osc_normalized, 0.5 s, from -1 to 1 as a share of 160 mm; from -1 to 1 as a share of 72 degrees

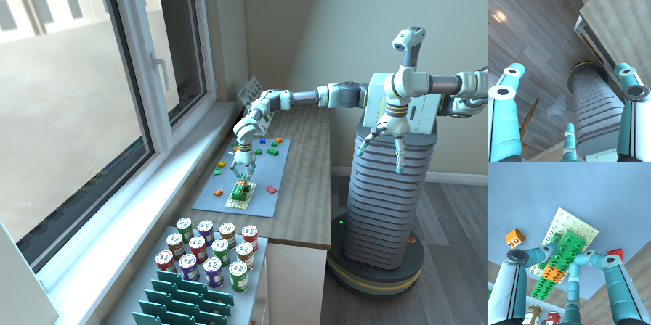R 469 -572 80, 0 -7 -100, -18 98 -7, 22, tips 0 -29 146, 7 12 140, -6 13 140. L 510 -14 320, 0 0 -100, 0 -100 0, 142, tips 0 82 147, 71 -41 147, -71 -41 147. Base. Camera 1468 -18 841, -75 -42 -51, -45 89 -7

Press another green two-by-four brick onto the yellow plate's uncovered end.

[-0.004, 0.003, -0.044, 0.000, 0.000, 0.000, 0.90, 0.000, 0.000, 0.000, -0.008, 0.005, 0.003, 0.009, 0.011, -0.003, 0.000, 0.000, 0.000, 0.000, 0.000, 0.000, -1.00, 0.000, 0.000, 0.000, 0.000, 0.000, 0.000, 0.000, 0.000, 0.000, 0.000, 0.000, 0.000]
